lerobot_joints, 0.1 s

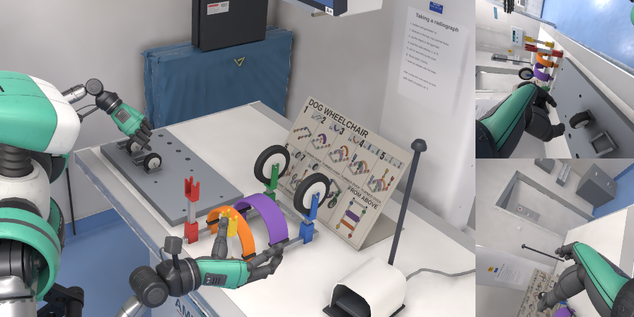R joints 11 47 22 137 -128 48 -64, 509 -249 345, 59 80 11, 80 -56 -21, 96, tips 15 -12 123, 21 106 124, 4 106 125, -13 107 122, -28 104 102. L joints 131 133 -104 123 107 -69 -88, 347 478 136, 54 23 -81, -40 91 -1, 23, tips 14 -20 125, 15 -73 125, 6 -43 74, -10 -40 66, -21 -39 59. Torso joints 216. Base. Camera 276 -1116 1066, 19 83 -52, 98 -19 5
{"right_j1.pos": 10.9, "right_j2.pos": 47.4, "right_j3.pos": 21.6, "right_j4.pos": 136.9, "right_j5.pos": -127.6, "right_j6.pos": 48.1, "right_j7.pos": -63.9, "right_grip.pos": 100, "right_thumb_x.pos": 15.0, "right_thumb_y.pos": -12.0, "right_thumb_z.pos": 123.1, "right_index_x.pos": 21.1, "right_index_y.pos": 105.6, "right_index_z.pos": 124.2, "right_middle_x.pos": 4.0, "right_middle_y.pos": 106.3, "right_middle_z.pos": 125.3, "right_ring_x.pos": -12.5, "right_ring_y.pos": 106.7, "right_ring_z.pos": 121.6, "right_little_x.pos": -28.1, "right_little_y.pos": 104.4, "right_little_z.pos": 102.2, "left_j1.pos": 131.0, "left_j2.pos": 132.6, "left_j3.pos": -104.3, "left_j4.pos": 122.9, "left_j5.pos": 107.4, "left_j6.pos": -69.3, "left_j7.pos": -87.9, "left_grip.pos": 24, "left_thumb_x.pos": 14.5, "left_thumb_y.pos": -20.2, "left_thumb_z.pos": 124.5, "left_index_x.pos": 15.1, "left_index_y.pos": -73.3, "left_index_z.pos": 125.5, "left_middle_x.pos": 6.0, "left_middle_y.pos": -43.1, "left_middle_z.pos": 73.6, "left_ring_x.pos": -9.8, "left_ring_y.pos": -40.1, "left_ring_z.pos": 65.8, "left_little_x.pos": -21.3, "left_little_y.pos": -39.1, "left_little_z.pos": 59.2, "t1.pos": 216.2, "forward.pos": 0.0, "left.pos": 0.0, "turn_left.pos": 0.0}

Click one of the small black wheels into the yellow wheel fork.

{"right_j1.pos": 10.8, "right_j2.pos": 47.3, "right_j3.pos": 21.6, "right_j4.pos": 136.8, "right_j5.pos": -127.7, "right_j6.pos": 48.1, "right_j7.pos": -63.9, "right_grip.pos": 100, "right_thumb_x.pos": 14.9, "right_thumb_y.pos": -12.0, "right_thumb_z.pos": 123.1, "right_index_x.pos": 21.1, "right_index_y.pos": 105.6, "right_index_z.pos": 124.3, "right_middle_x.pos": 3.9, "right_middle_y.pos": 106.3, "right_middle_z.pos": 125.3, "right_ring_x.pos": -12.6, "right_ring_y.pos": 106.7, "right_ring_z.pos": 121.6, "right_little_x.pos": -28.1, "right_little_y.pos": 104.3, "right_little_z.pos": 102.2, "left_j1.pos": 130.8, "left_j2.pos": 132.9, "left_j3.pos": -107.3, "left_j4.pos": 120.2, "left_j5.pos": 106.8, "left_j6.pos": -68.1, "left_j7.pos": -91.3, "left_grip.pos": 24, "left_thumb_x.pos": 14.6, "left_thumb_y.pos": -20.2, "left_thumb_z.pos": 124.6, "left_index_x.pos": 15.1, "left_index_y.pos": -72.8, "left_index_z.pos": 125.5, "left_middle_x.pos": 6.0, "left_middle_y.pos": -43.2, "left_middle_z.pos": 73.8, "left_ring_x.pos": -9.8, "left_ring_y.pos": -40.4, "left_ring_z.pos": 65.5, "left_little_x.pos": -21.1, "left_little_y.pos": -39.2, "left_little_z.pos": 59.3, "t1.pos": 216.2, "forward.pos": 0.0, "left.pos": 0.1, "turn_left.pos": 0.0}
